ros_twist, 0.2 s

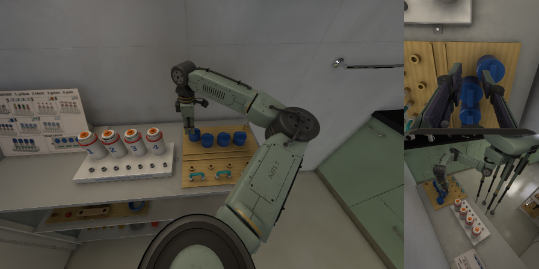R 708 11 126, 0 0 -100, 100 1 0, 32. Base. Head -5 45. Camera 237 -7 548, 71 -6 -71, -9 -100 0

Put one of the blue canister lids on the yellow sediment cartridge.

twist: {linear: {x: 0.017, y: -0.007, z: 0.000}, angular: {x: 0.00, y: 0.00, z: 0.00}}
gripper: {position: 0.032}
cmd_vel: {linear: {x: 0.000, y: 0.000}, angular: {z: 0.00}}
head: {pan: 0.00, tilt: 0.00}
